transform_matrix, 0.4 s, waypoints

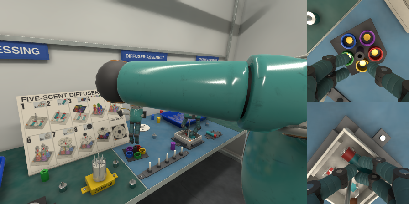R 463 -133 42, 0 -1 -100, -73 -69 0, 0, tips 0 -10 143, 12 9 145, -12 2 143. L 527 185 79, -4 3 -100, 70 -71 -5, 24, tips 0 21 145, 12 -20 147, -12 -20 147. Base. Camera 17 524 436, 73 -62 -28, -63 -77 5
right matrix: 0.688 -0.726 0.000 0.463 -0.726 -0.688 -0.007 -0.133 0.005 0.004 -1.000 0.042; gripper: 0.000; thumb: 0.000 -0.010 0.143; index: 0.012 0.009 0.145; middle: -0.012 0.002 0.143
left matrix: 0.712 0.701 -0.041 0.527 0.702 -0.712 0.031 0.185 -0.008 -0.050 -0.999 0.079; gripper: 0.024; thumb: 0.000 0.021 0.145; index: 0.012 -0.020 0.147; middle: -0.012 -0.020 0.147
base: 0.000 0.000 0.000

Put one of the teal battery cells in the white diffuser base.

right matrix: 0.690 -0.724 -0.006 0.460 -0.724 -0.690 -0.014 -0.136 0.006 0.014 -1.000 0.046; thumb: 0.000 -0.009 0.144; index: 0.012 0.005 0.145; middle: -0.012 0.008 0.145
left matrix: 0.720 0.693 -0.042 0.529 0.694 -0.719 0.025 0.184 -0.013 -0.047 -0.999 0.081; thumb: 0.000 0.021 0.146; index: 0.012 -0.019 0.146; middle: -0.012 -0.019 0.146
base: 0.000 -0.001 -0.001
